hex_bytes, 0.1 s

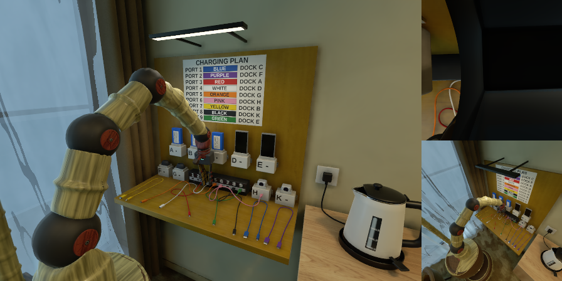R -20 502 1015, 8 98 16, 90 0 -44, 23. Base. Camera 552, 0 26 97, 100 0 0

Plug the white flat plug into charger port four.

7FD7FD75B800800800D33800800800
